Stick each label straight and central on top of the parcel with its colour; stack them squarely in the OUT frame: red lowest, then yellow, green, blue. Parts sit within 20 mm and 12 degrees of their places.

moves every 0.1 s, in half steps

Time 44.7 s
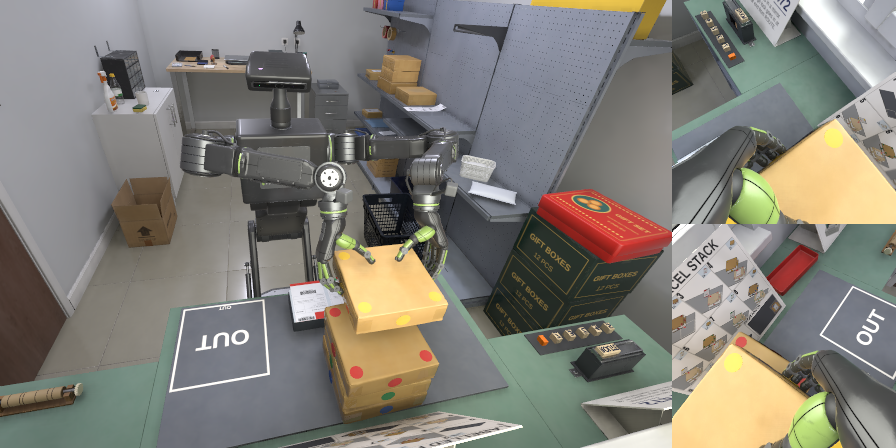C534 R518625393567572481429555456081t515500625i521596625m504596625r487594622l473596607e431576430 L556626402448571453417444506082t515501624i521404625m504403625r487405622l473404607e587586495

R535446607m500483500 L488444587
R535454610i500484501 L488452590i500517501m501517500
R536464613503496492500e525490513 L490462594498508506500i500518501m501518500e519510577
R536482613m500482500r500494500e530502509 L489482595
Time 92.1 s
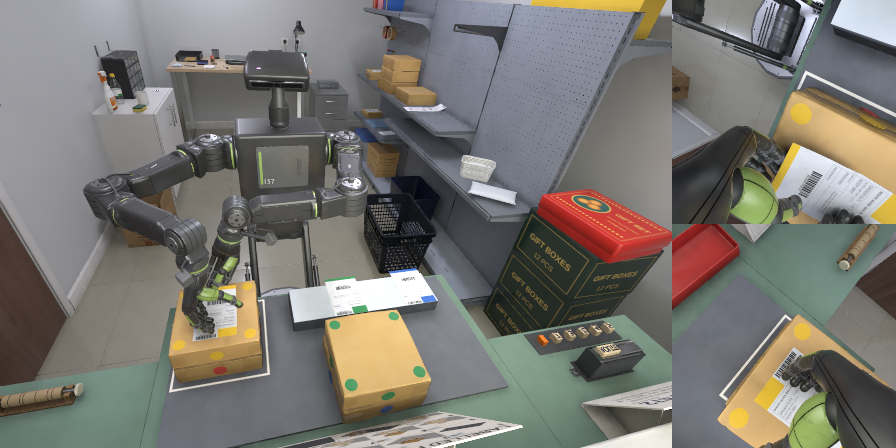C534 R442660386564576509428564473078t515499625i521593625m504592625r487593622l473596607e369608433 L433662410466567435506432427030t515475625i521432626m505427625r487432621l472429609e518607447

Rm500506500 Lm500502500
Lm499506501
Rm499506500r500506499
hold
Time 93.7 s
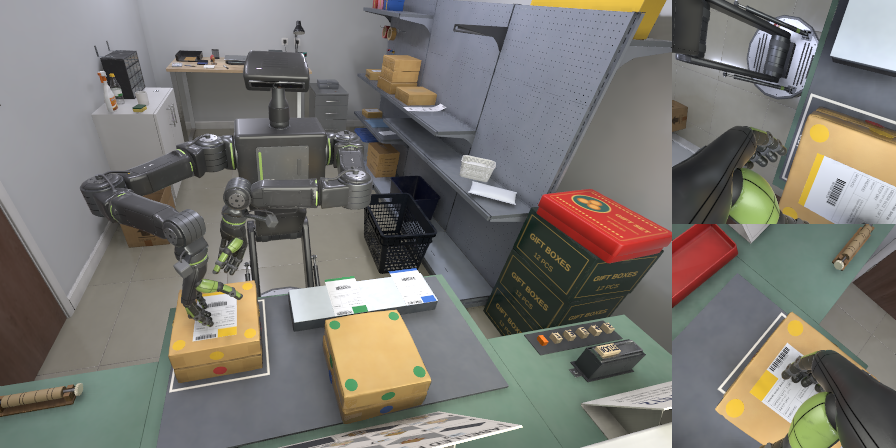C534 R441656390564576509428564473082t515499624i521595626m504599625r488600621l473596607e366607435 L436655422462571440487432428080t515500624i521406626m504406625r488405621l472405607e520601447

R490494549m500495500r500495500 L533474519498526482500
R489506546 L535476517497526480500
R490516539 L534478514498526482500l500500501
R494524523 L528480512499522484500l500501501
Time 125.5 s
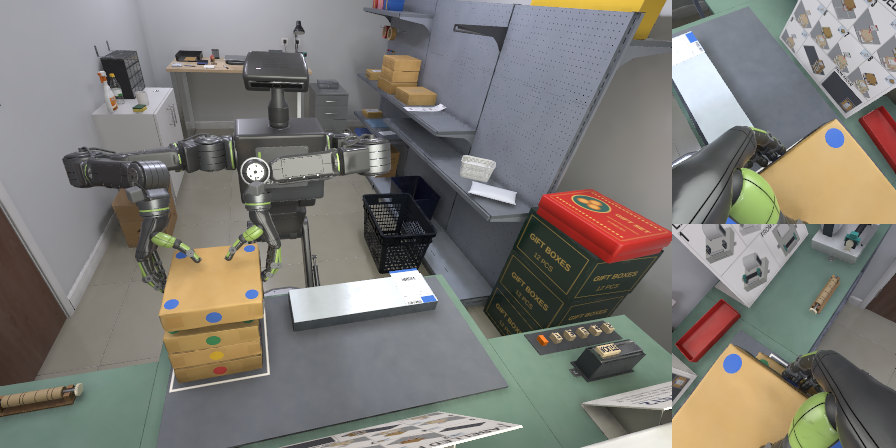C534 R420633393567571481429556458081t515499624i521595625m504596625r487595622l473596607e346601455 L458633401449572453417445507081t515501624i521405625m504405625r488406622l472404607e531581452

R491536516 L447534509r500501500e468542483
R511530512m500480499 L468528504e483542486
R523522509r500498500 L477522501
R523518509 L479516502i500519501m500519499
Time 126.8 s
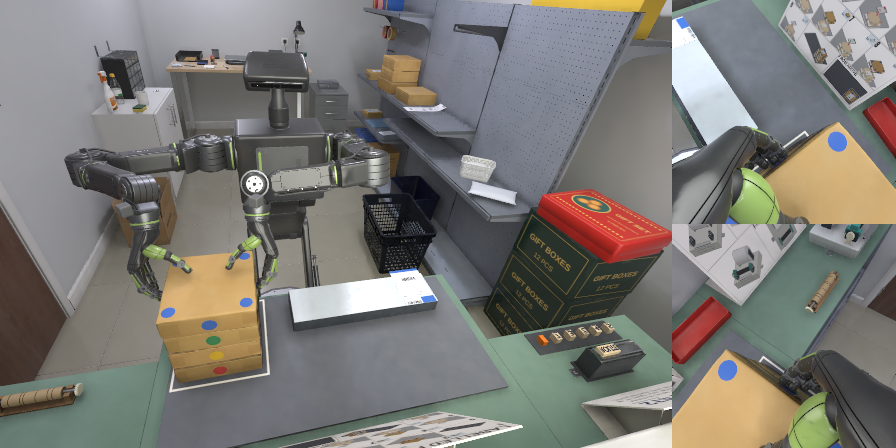C534 R412642394569570482430558457067t515499624i521582627m505581625r487593621l473596607e341604462 L456641403446570454418443509069t515494624i521409627m504411625r488412622l472410609e531587450

R478488499i500500499m500497499 L531468512t500488500i500494499r500512500l500513500
R487488501i500511499m499512501r500501500 L530454513502498501500t500489500r500511500l500510500
R496484499i500513499m499516502 L549466527509488501500i500505500m500505500r500492500l500492500
R497482500i500510499m500514501 L577490544517478500500t500499500i500504500r500503500l500496501
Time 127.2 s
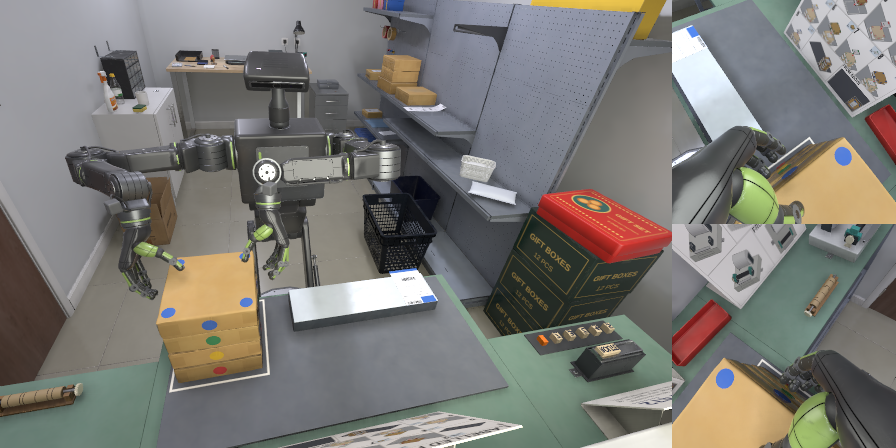C534 R409639393570569483431558457074t515499625i521589626m504587625r487595621l473596607e340604464 L464634406447571453419442505058t515480624i521405626m504408625r488422622l472419610e539584453

R502482504m500507500 L594508554520472499500t500499500i500510499m500512500l500503499
R502480504 L600518556520470502500t500499500i500510500m500512500r500505499l500509499
R502478501i500501500 L602526557521468505500i500511500m500512500r500503500l500506499
R500478500 L601532559521468505500i500512500m500505500
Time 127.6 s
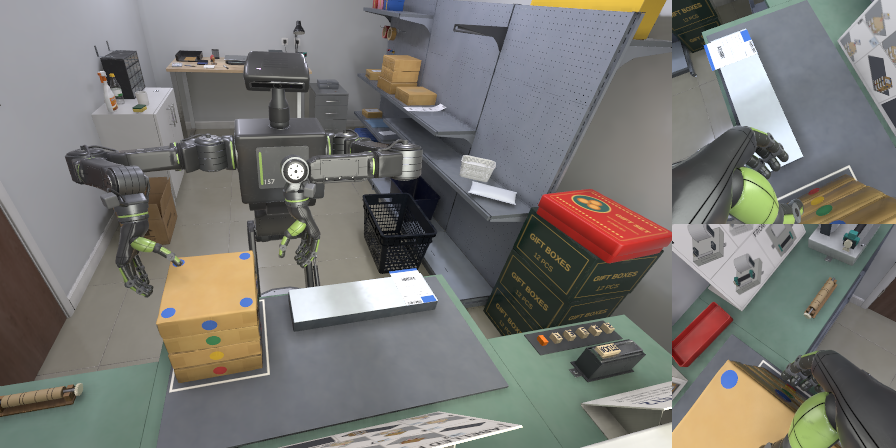C534 R409636393570569483431558457079t515499625i521594625m504594625r487595621l473596607e340603464 L482637416454576454421442482046t515479624i521416625m504421625r488425622l472423609e555586459

R501482496502500501500 L599534557521468505500i500510500m500505500r500502500
R500484493504500501500 L599536557521468508500i500505500
R501482488504500501500 L600538556519468511500t501489498i500505499e580524566
R500480486506500502500 L600540556518470513500t502474493i500512497m500506498
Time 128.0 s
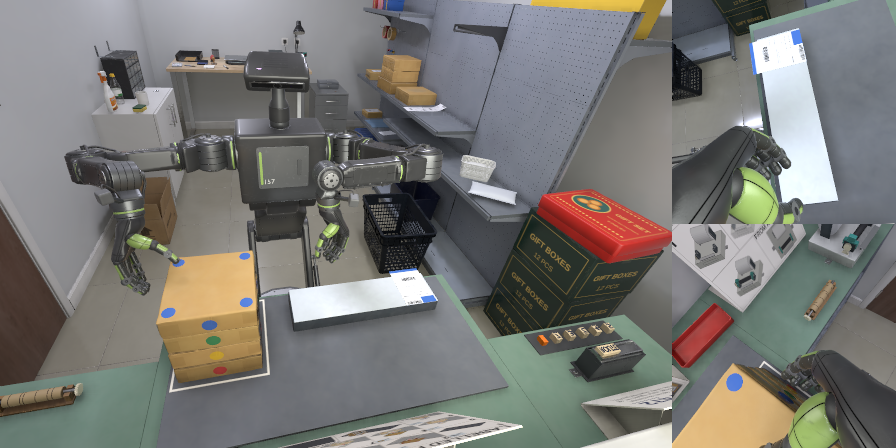C534 R409633391570570484431559458080t515499625i521594625m504594625r487595621l473596607e341603462 L503645428461581455431442456036t515478624i521427625m504427625r488427622l472425609e572591471

R502478484508498503500 L599540555518470513500t500503500i501500500m500500501
R502476484508498503500 L597540556517470514500t499512502i500496501m500498501
R500476486506500502500e514486480 L597542556514470515500
R501478488506500502500e513486482 L597542556513468516500m500499500
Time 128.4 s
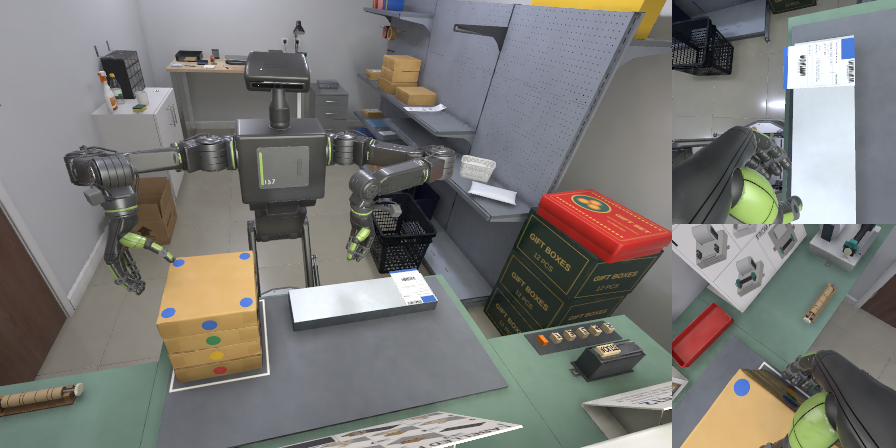C534 R409628387569572489430560461080t515499625i521594625m504594625r487595621l473596607e345600456 L527655441463582457453443433034t515477624i521429625m504428625r488427622l472425609e588599492

R501478488506500502500e518484478 L597540556512468518500
R501482488506500502500e518488478 L597540556509470519500i500499500
R500482490506500502500 L597542556508470520500
R500484490504500501500 L599538555506470519500
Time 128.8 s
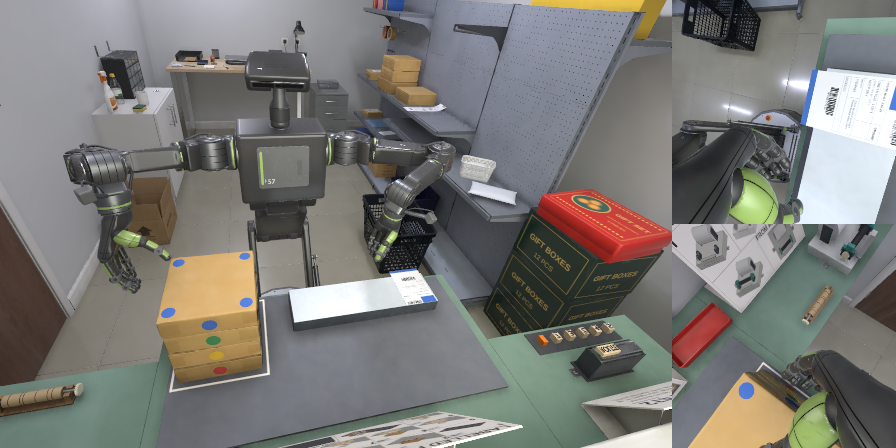C534 R409625385568573492430561464080t515499625i521594625m504594625r487595621l473596607e348598453 L545663451462580454475443422036t515479624i521428625m504427625r488427622l472425609e596605518

R500488490504500501500 L596538555505470518500
R500490490504500501500 L590534553503472520500
R499490492 L575526543501476516500
R499494492502500501500 L556516532500482510500
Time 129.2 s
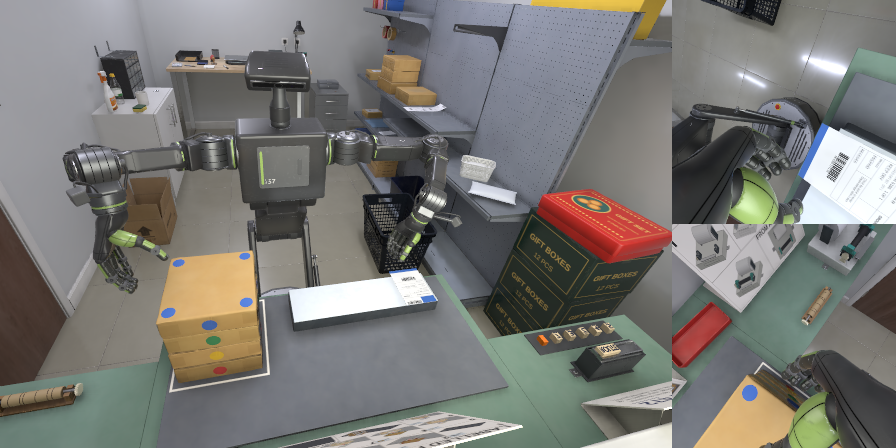C534 R409622382568574495430562466080t515499625i521594625m504594625r487595621l473596607e350597450 L567672463461576448503444417036t515479624i521427625m504427625r488427622l472425609e595607539

R498496496 L529508518501490506500
hold
hold
hold
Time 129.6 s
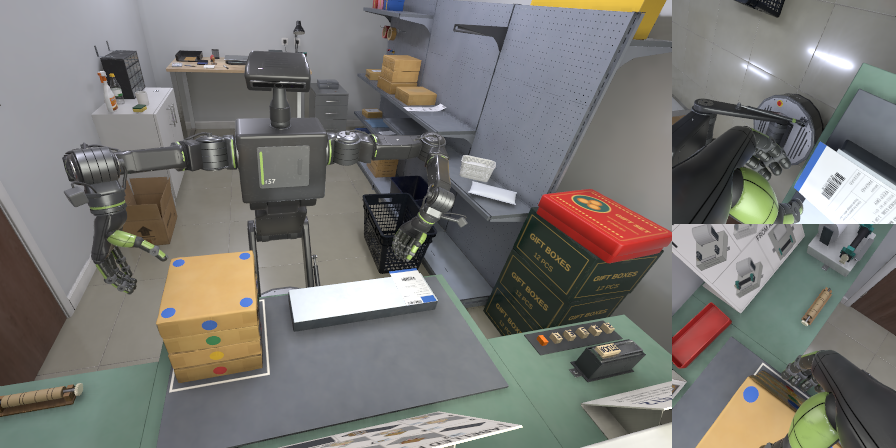C534 R409622381567574495429562466080t515499625i521594625m504594625r487595621l473596607e351596449 L571673465461575446508445417036t515479624i521427625m504427625r488427622l472425609e595607542

L499518502
L499538502
L500550500
L502550497
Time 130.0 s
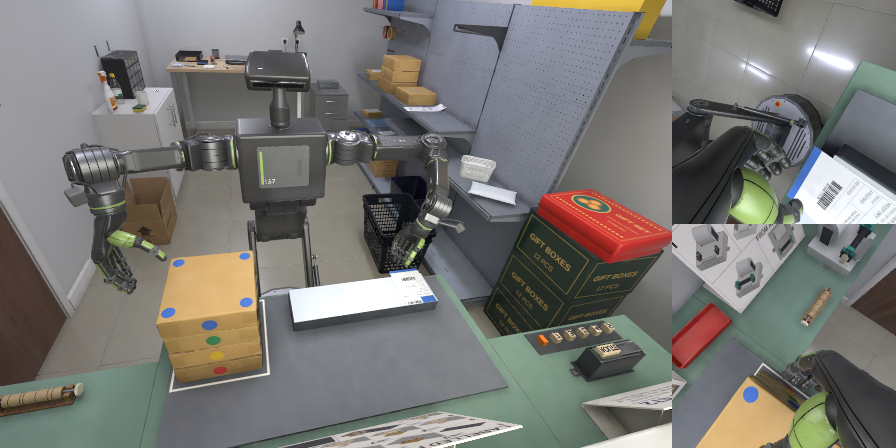C534 R409622381567574495429562466080t515499625i521594625m504594625r487595621l473596607e351596449 L571680465461575446508445417036t515479624i521427625m504427625r488427622l472425609e595607540

L502538490
L504522481
L506506475
L504494476
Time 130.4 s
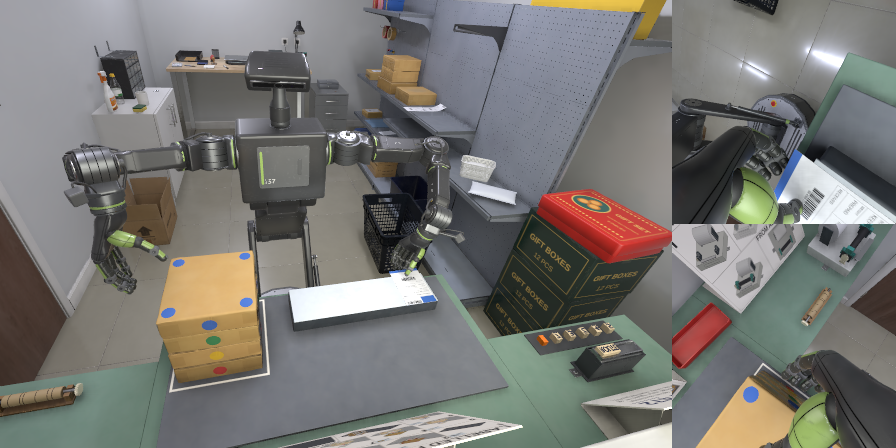C534 R409622381567574495429562466080t515499625i521594625m504594625r487595621l473596607e351596449 L572686461461575446508445417036t515479624i521427625m504427625r488427622l472425609e596608535

L502482487
L501478498t500495500i500505500m500506500r500506500l500506500
L499484504t500489500i500511500m500512500r500512500l500512500
L498494506t500489500i500511500m500512500r500512500l500512500
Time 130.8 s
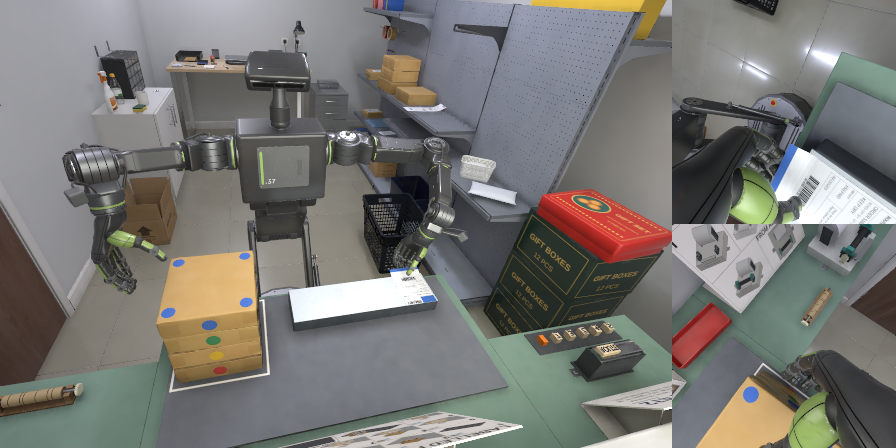C534 R409622381567574495429562466080t515499625i521594625m504594625r487595621l473596607e351596449 L572683459461575446507445417030t515476624i521431625m504431626r488431622l472429609e596608534

Lt500490500i500510500m500506499r500505500l500505500
L498500506t500498500i500505500m500505500r500504500l500504500
L498500506t500497500i500503500m500503500
L498500506m500501500
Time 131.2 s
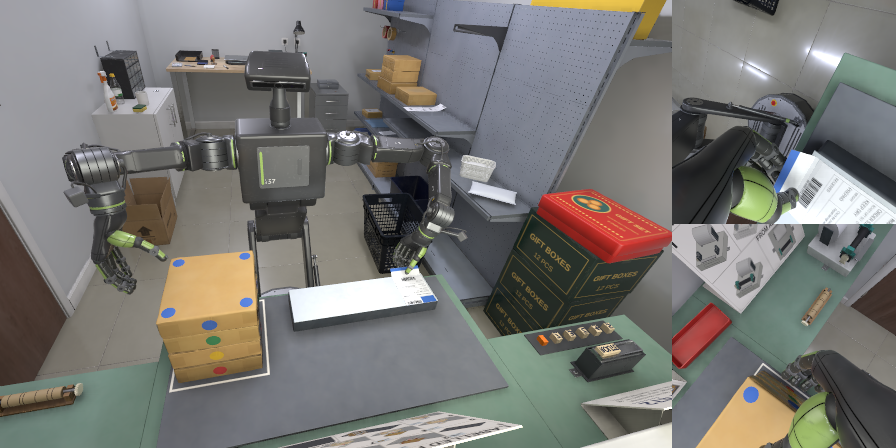C534 R409622381567574495429562466080t515499625i521594625m504594625r487595621l473596607e351596449 L572683460461575446508445417009t515466624i521442625m504442626r488441622l472439609e596608535

Li500502499m500500499
Li500501500m500501500
Lt500499500i500501500m500502500r500506500l500506500
L499498502t500496500i500504500m500504500r500505500l500505500
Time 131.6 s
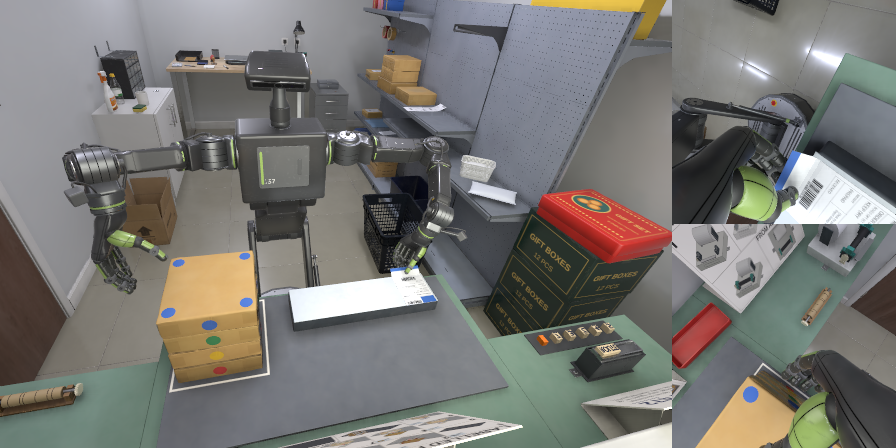C534 R409622382567574495429562466080t515499625i521594625m504594625r487595621l473596607e351596449 L572683460461575446508445417006t515464624i521443625m504443625r488443622l472441609e596608535

Lt500496500m500505500r500506500l501506500
Lt500496500i500505500m500505500
Lt500495500m500504500
Lt500497499i500500499m500500499r500503499l500503500
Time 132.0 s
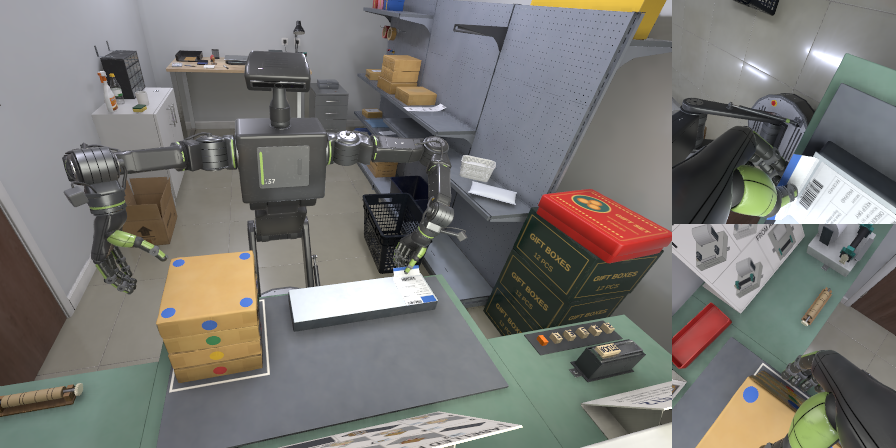C534 R409622381567574495429562466080t515499625i521594625m504594625r487595621l473596607e351596449 L572683460461575446508445417000t515461625i521448626m504448626r488449622l473447609e596608535

L499498502i500499499m500499499
Lr500501500
hold
L500496503
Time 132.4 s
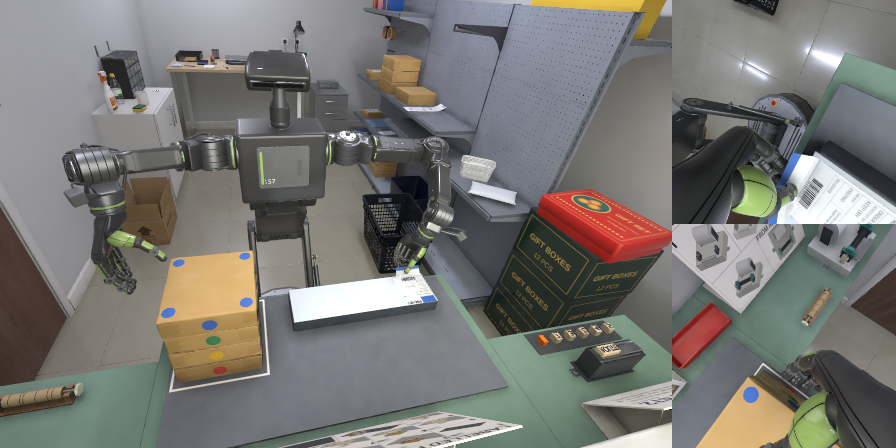C534 R409622381567574495429562466080t515499625i521594625m504594625r487595621l473596607e351596449 L572683460461575446507445417000t515461624i521447625m504447625r487449622l472450609e596608535

L501484498r500502499
R499498502 L501470491i500501500
L504462488
L503458485
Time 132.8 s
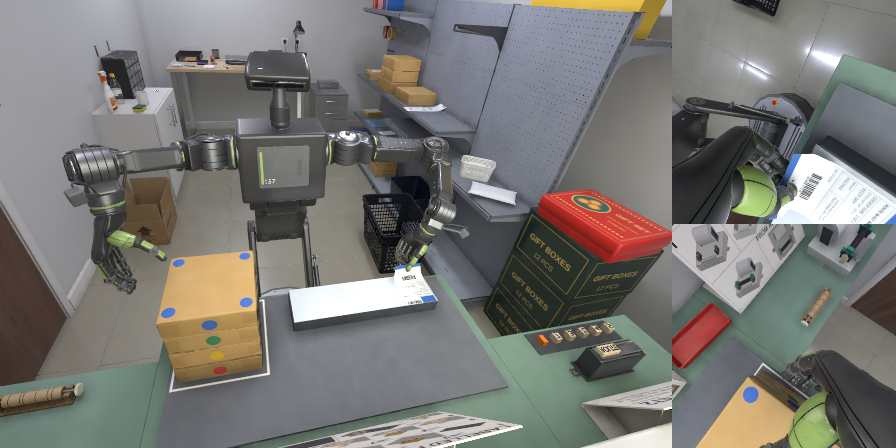C534 R408622381567574495429562466080t515499625i521594625m504594625r487595621l473596607e351596449 L572678459461575446507445417000t515460624i521446625m504447625r487451621l472450609e596608535

L505452479
L506444475i499504499
L506438470i500502500
Re500502500 L507440466e502486470
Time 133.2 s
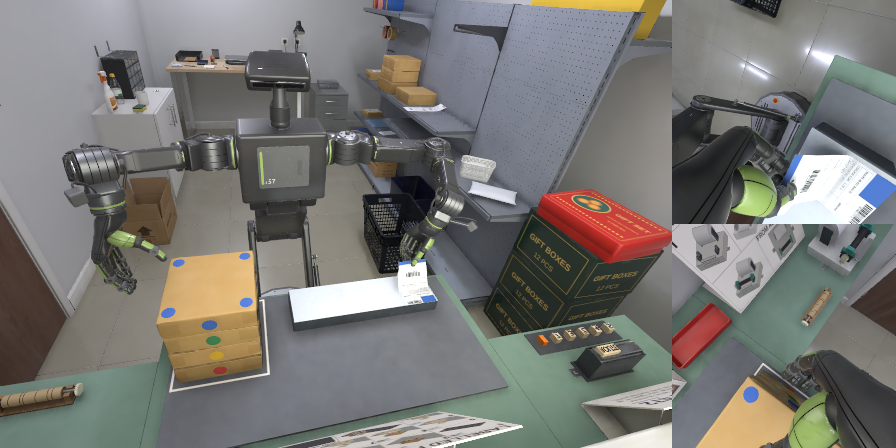C534 R409622381567574495429562466080t515499625i521594625m504594625r487595621l473596607e351596449 L574669454461575446507445417000t515460624i521446626m504446625r487451621l472450609e596607531

L508438464i500502499m500501500
L505438465t500498499
L487440466498500499500
L465440470494500498500i500501500
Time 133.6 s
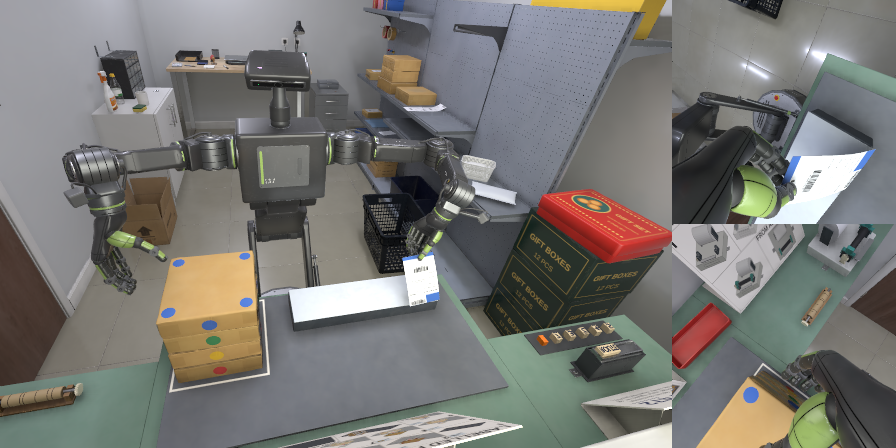C534 R409622381567574495429562466080t515499625i521594625m504594625r487595621l473596607e351597449 L574655445462575446508444417000t515460624i521446625m504447625r487451621l472450609e596604523

L436440472492500497500
L417440471492500497500
L406440471491500499500e494476457
L403440471491500499500
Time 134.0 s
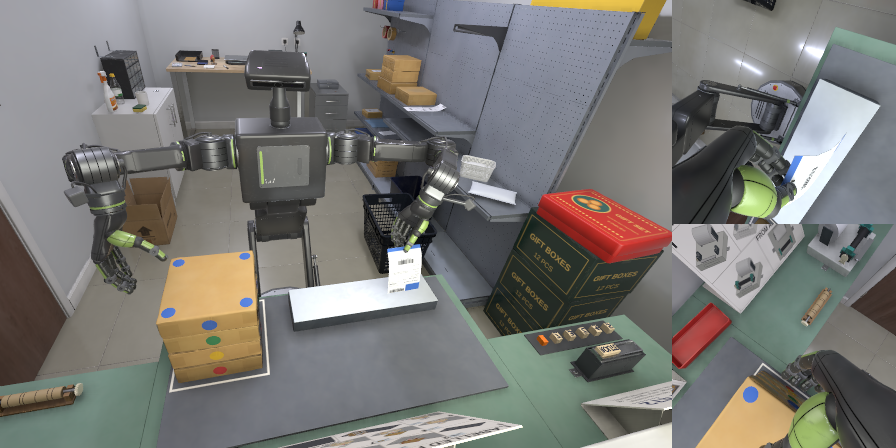C534 R408622382567574495429562466080t515499625i521594625m504594625r487595621l473596607e351597449 L561644439463573443506440420000t515460624i521446626m504447625r487451621l472450609e595600516

L405444472491500499500
L403446471491500499500
L403446471491502499500
L403448471491502499500
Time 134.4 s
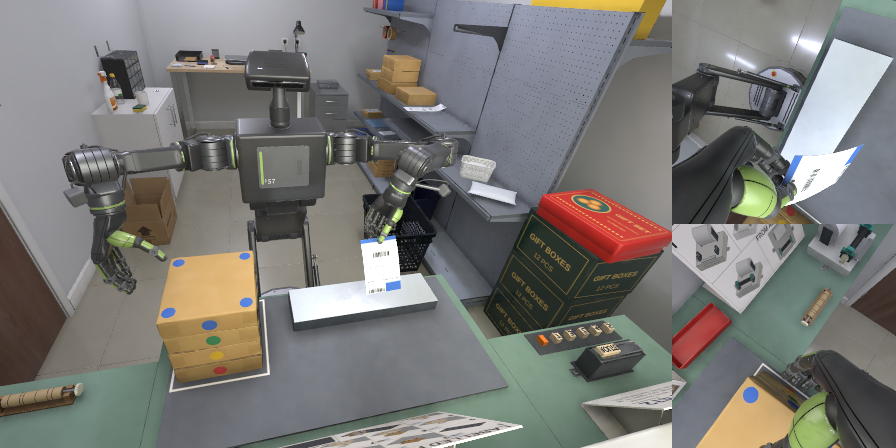C534 R408622381567574495429562466080t515499625i521594625m504594625r487595621l473596607e351597449 L537631431464569438505435424000t515460624i521446626m504447625r487451621l472450609e592595502

L401450470491500499500e466460430
L401452470490500498500e459456430
L401454470490500498500e452458429
L401456470491500499500e446460430
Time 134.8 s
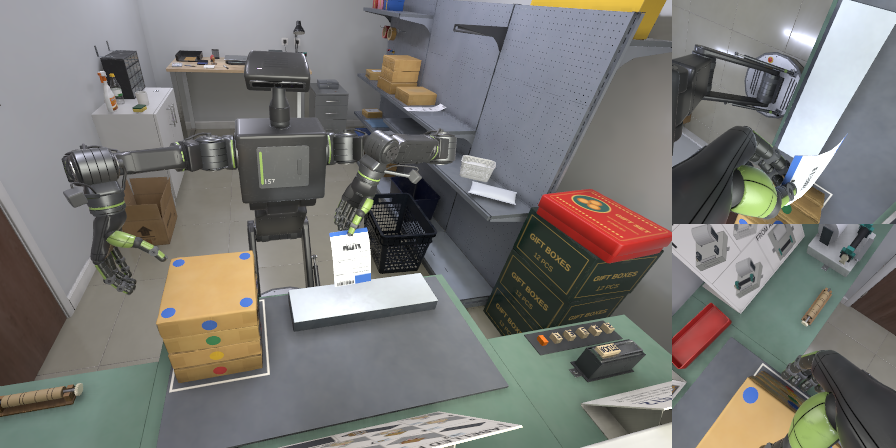C534 R408622381567574495429562466080t515499625i521594625m504594625r487595621l473596607e351597449 L516621424466566433504430429000t515460624i521446626m504447625r487451621l472450609e583586487

L400458469490500500500e438460432
L400460469490502500500
L399464470491502499500
L397464469490500498500
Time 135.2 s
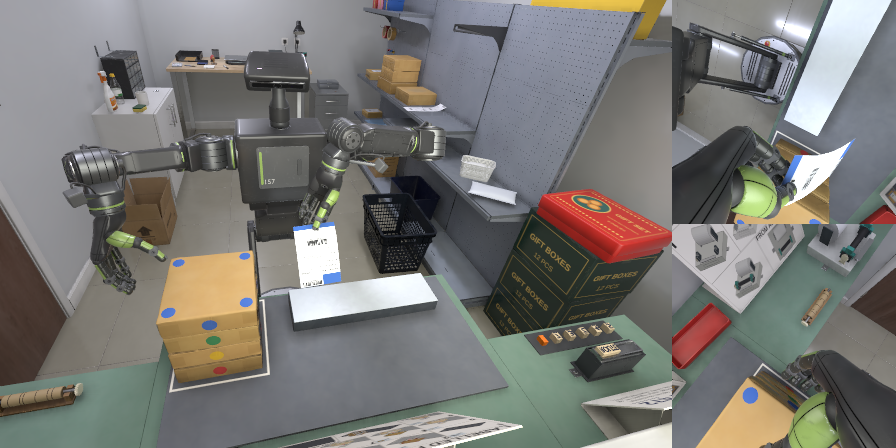C534 R408622381567574495429562466080t515499625i521594625m504594625r487595621l473596607e351597449 L494612416466562429503425433000t515460624i521446626m504447625r487451621l472450609e568577473

L397468469488500499500
L397472469490500500500
L397478469491500499500
L395482468490500498500
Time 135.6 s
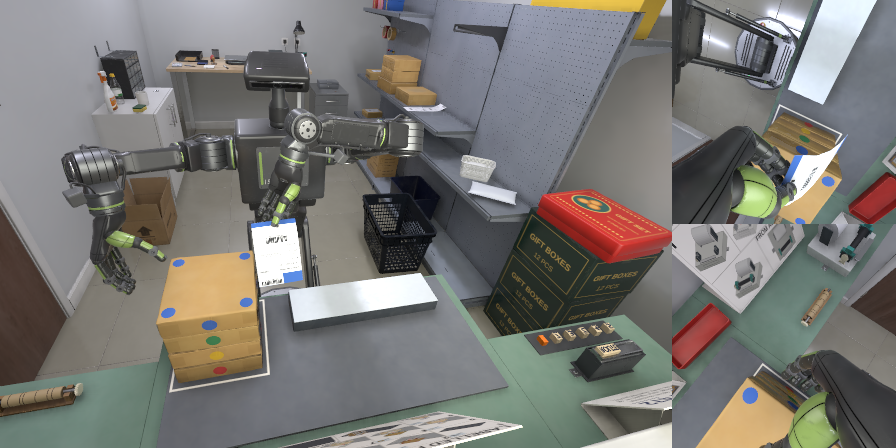C534 R408622381567574495429562466080t515499625i521594625m504594625r487595621l473596607e351597449 L471607409467558425502421438000t515460624i521446626m504447625r487451621l472450609e549571462

L394488467488502499500
L397496466490502500500
L400506469491500499500
L406510471491500499500
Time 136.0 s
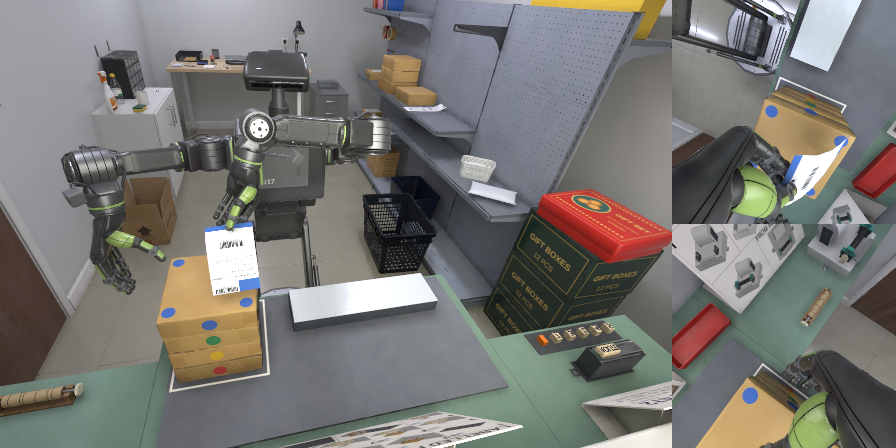C534 R408622381567574495429562466080t515499625i521594625m504594625r487595621l473596607e351597449 L448606401468553422500417444000t515460624i521446626m504447625r487451621l472450609e526569456

L423512478491500499500
L445512484493500500500
L474506492
hold
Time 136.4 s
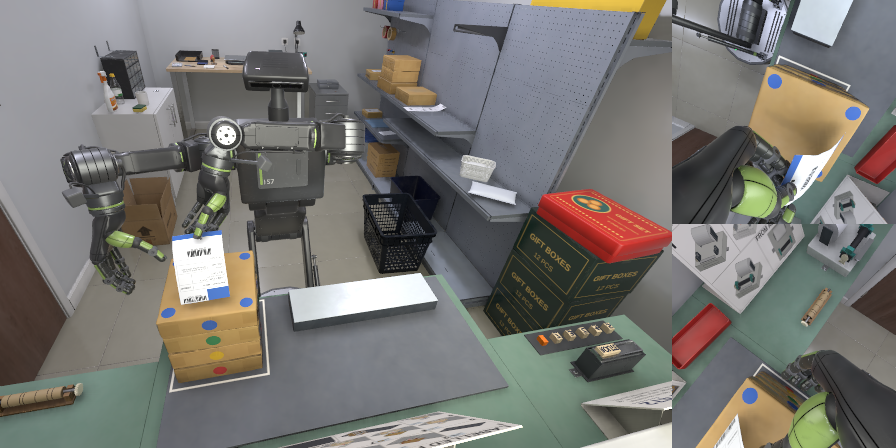C534 R408622381567574495429562466080t515499625i521594625m504594625r487595621l473596607e351597449 L435608396468550419500415447000t515460624i521446626m504447625r487451621l472450609e513571455

L505498503
hold
hold
hold
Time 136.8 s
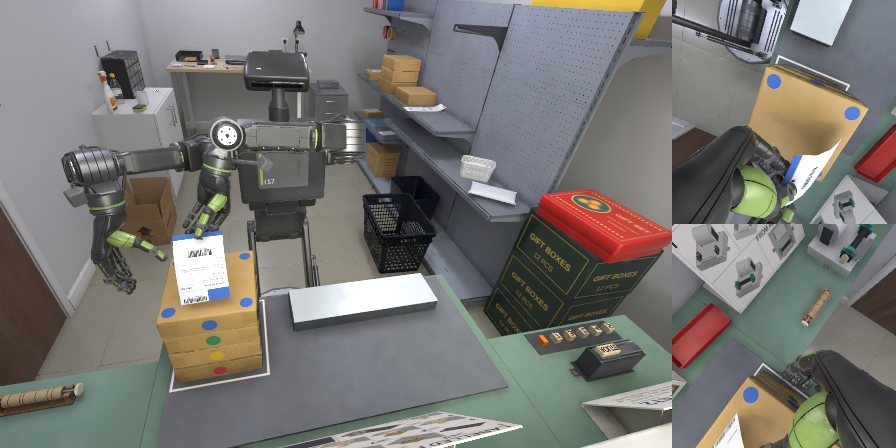C534 R408622381567574495429562466080t515499625i521594625m504594625r487595621l473596607e351597449 L435608396468550419500415448000t515460624i521446626m504447625r487451621l472450609e513571455

L502498504
L504498505
hold
hold
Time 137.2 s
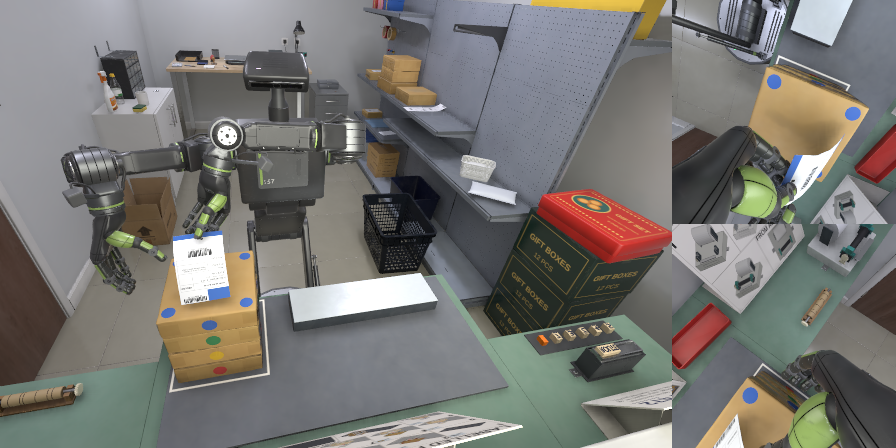C534 R408622381567574495429562466080t515499625i521594625m504594625r487595621l473596607e351597449 L435608397468550419500415448000t515460624i521446626m504447625r487451621l472450609e514571455

hold
L505514506
R505498503 L508532510500502500500e512508496
R519500504504500501500 L507540517
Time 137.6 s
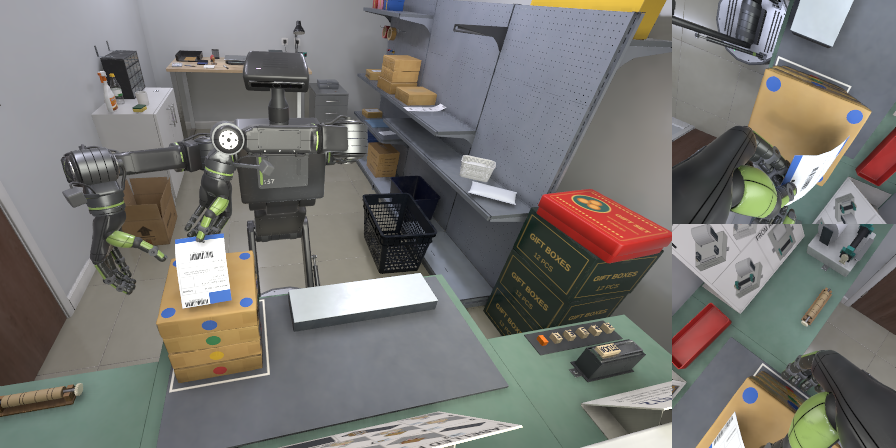C534 R408622381567574495429562466080t515499625i521594625m504594625r487595621l473596607e351597449 L436612397467550420499415447000t515460624i521446626m504447625r487451621l472450609e515571455

R538500505506500502500 L503536527502500501500
R558502504510500502500 L499534533504500501500
R571502503512500504500 L496532534506500502500
R578504504514498505500e552486458 L495534531510500502500
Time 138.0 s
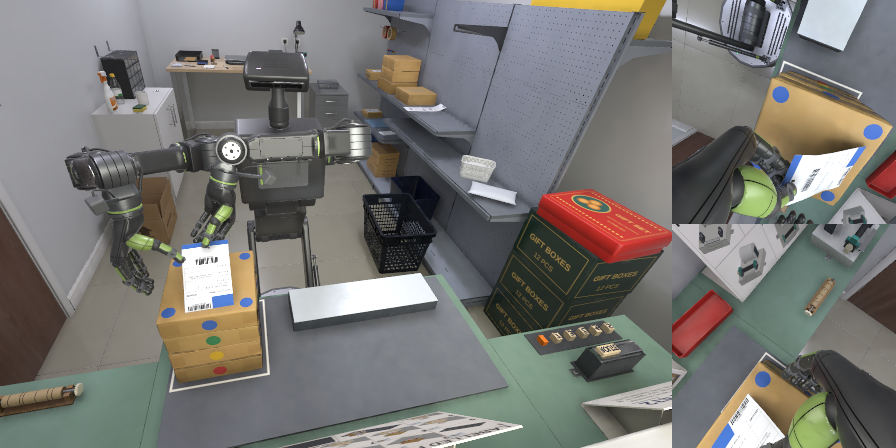C534 R419623382566575500428563471080t515499625i521594625m504594625r487595621l473596607e358595442 L435620403467552421500416445000t515460624i521446626m504447625r487451621l472450609e518573454

R580506505515498503500e555484460 L495536528515500503500
R575508508510500502500 L497536525518500505500
R565510512506500502500 L497538522523500506500
R552512512 L496534519525500506500
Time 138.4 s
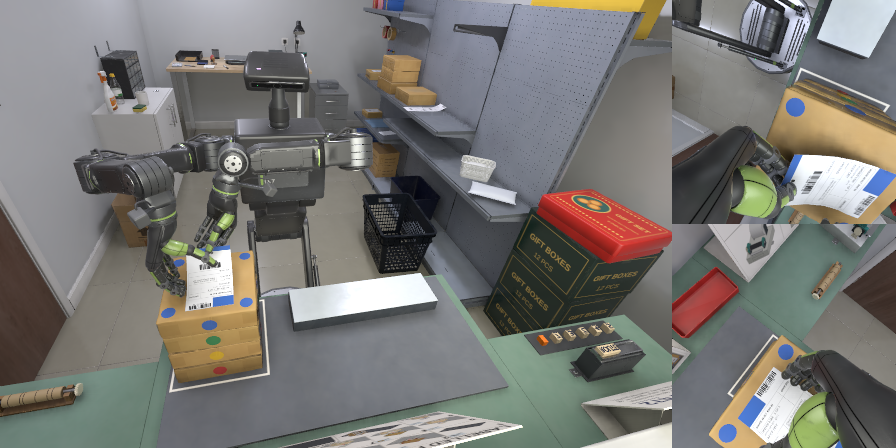C534 R433625382564576507427564475080t515499625i521594625m504594625r487595621l473596607e369593435 L435627408465559427502423437000t515460624i521446626m504447625r487451621l472450609e518578452

R539512510 L497530515523500506500
R521506508 L500518510514500505500
hold
hold
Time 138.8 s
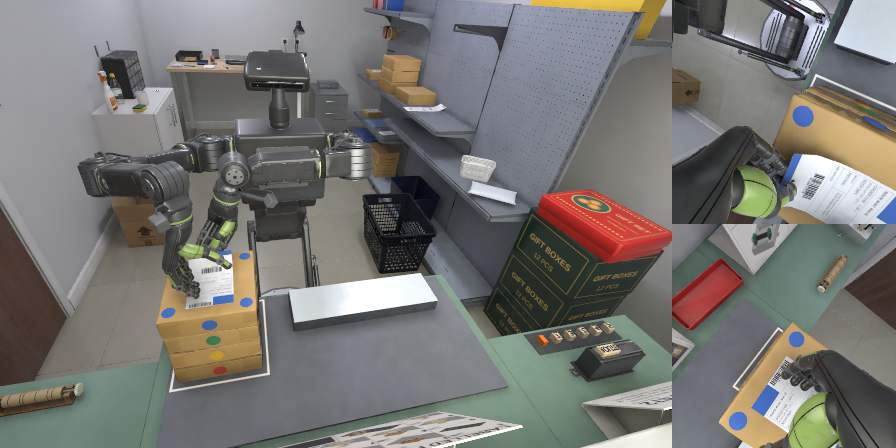C534 R440627384564576507427564475080t515499625i521594625m504594625r487595621l473596607e371593433 L434634410463567436505432427000t515460624i521446626m504447625r487451621l472450609e518583450

hold
hold
hold
R505496503 L503498502
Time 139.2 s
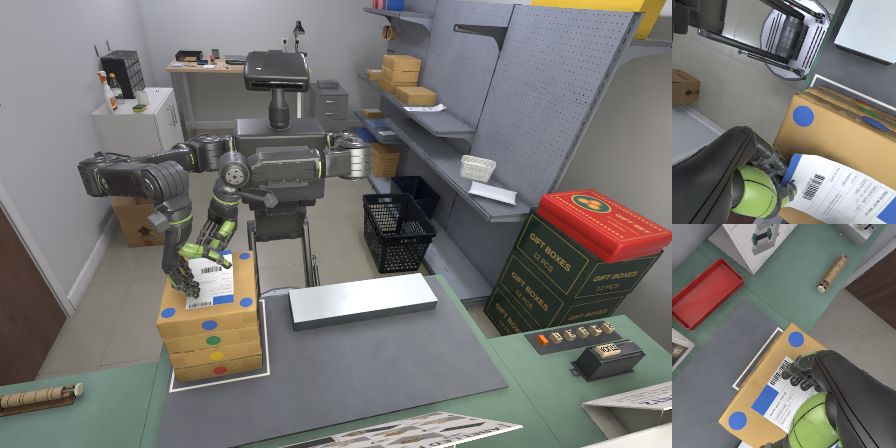C534 R440627384564576507427564475080t515499625i521594625m504594625r487595621l473596607e371593433 L434633410463567436505432427000t515460624i521446626m504447625r487451621l472450609e518583450

hold
L503498502
hold
hold
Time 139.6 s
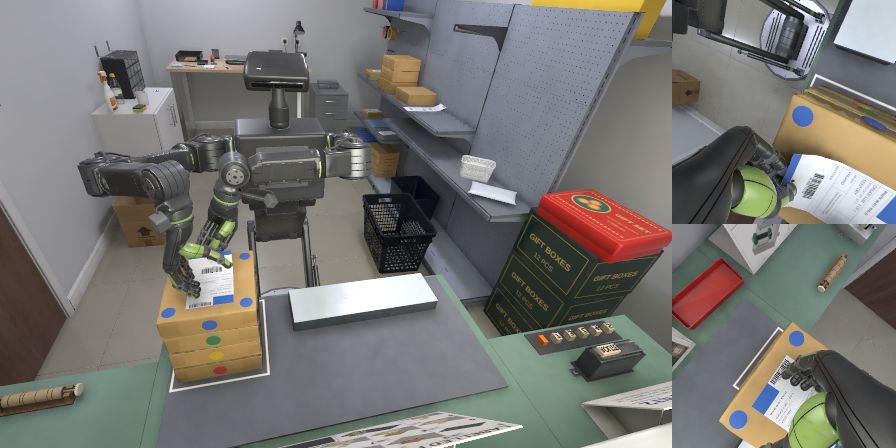C534 R440627384564576507427564475080t515499625i521594625m504594625r487595621l473596607e371593433 L434633410463567436505432427000t515460624i521446626m504447625r487451621l472450609e519583450

R510508510
R520520514
R518528513
R510526507 Lt501499500
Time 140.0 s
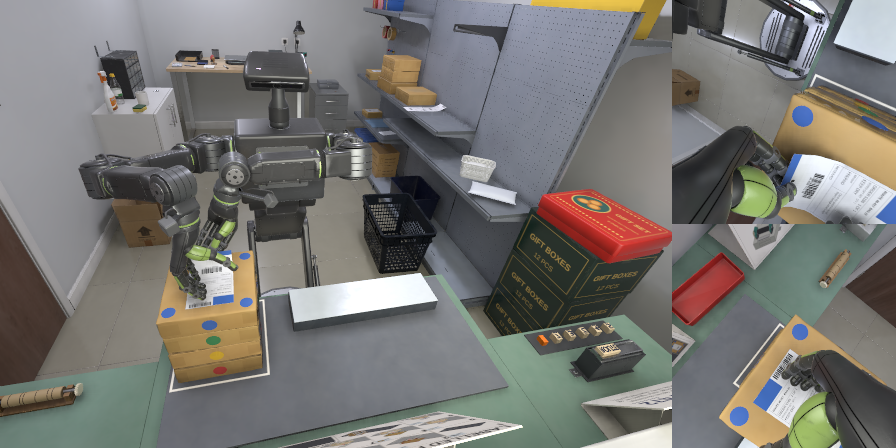C534 R443631386564576507427564475080t515499625i521594625m504594625r487595621l473596607e372595432 L434633410463567436505432427000t515460624i521446626m504447625r487451621l472450609e519583450

R502514504
Lt500501500i500499500m500499500r500499500l500499500
R503508502m500502500r500503500 Lt500503500i500496500m500496500r500496500l500496500
R503508502503500500500i499502500m500503500 Lt500505500i500494500m500494500r500494500l500495500
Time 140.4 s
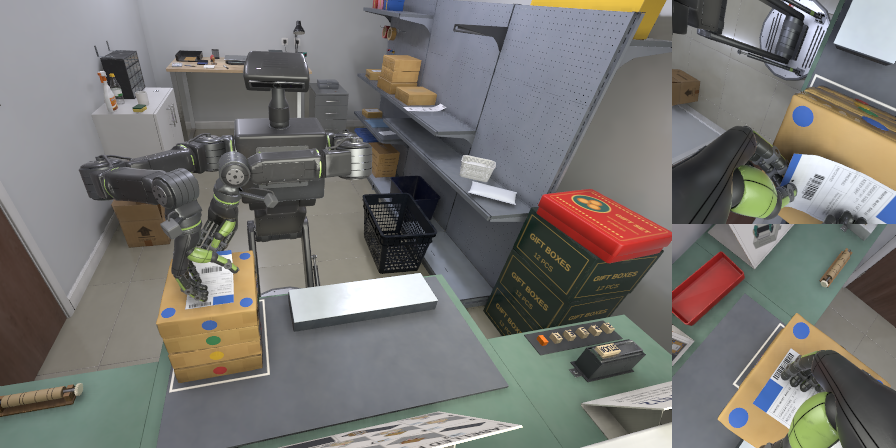C534 R443632386564576507427563475078t515499625i522593626m504592625r488593621l473596607e372595432 L434633410463567435505432427000t515461624i521446626m504446625r487451621l473449609e519583450

Rr500504500 Lt500513500i500484499m500487500r500482500l500482500
Rm500504501 Li500483499m500488499r500484500l500485500
Rr500505500 Li500489499m500489499r500490500
Ri500503499m500505500 Li500499501r500496500l500495500
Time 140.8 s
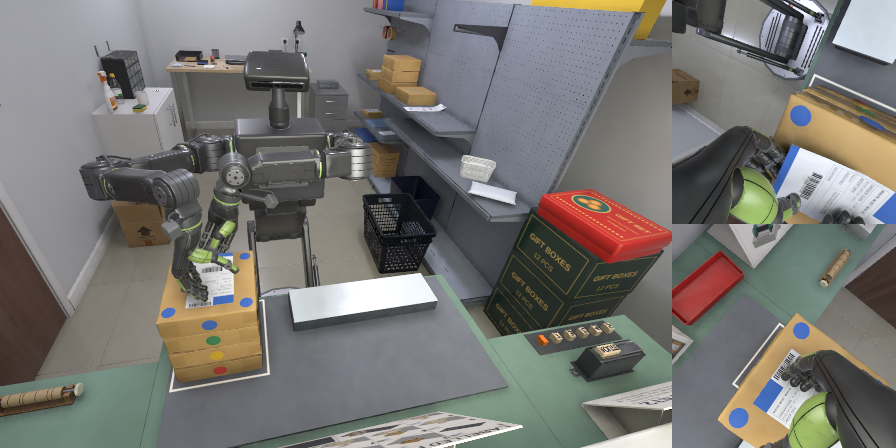C534 R443632386564577507427563475078t515499625i521593626m504592625r488593622l473596607e372595432 L434634410464567435505432427028t515473624i521429624m504432625r487433621l472432609e518583450

Ri500504499m500505500r500505500 Lt500502501i500503501m500495500l500497500
Rr500506500
Rm500506501 Lm500499500
Lm500503501
